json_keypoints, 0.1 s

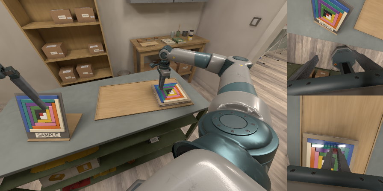R 512 -549 931, 0 0 -100, 88 -47 0, 16. L 494 123 1183, 0 0 -100, 0 -100 0, 128. Base. Head -40 44. Camera 118 -55 1440, 55 -46 -70, -64 -77 0
{"right": {"points": [511.3, -548.9, 1050.9, 495.8, -540.1, 930.8, 527.8, -557.3, 930.9]}, "left": {"points": [494.1, 123.0, 1303.5, 493.8, 49.0, 1183.5, 493.7, 197.0, 1183.5]}, "base": [0.0, 0.0, 0.000], "head": [-0.692, 0.765]}

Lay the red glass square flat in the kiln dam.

{"right": {"points": [464.4, -597.0, 1049.5, 455.5, -592.0, 929.5, 473.5, -601.7, 929.5]}, "left": {"points": [493.9, 123.2, 1303.5, 493.8, 49.2, 1183.5, 493.6, 197.2, 1183.5]}}
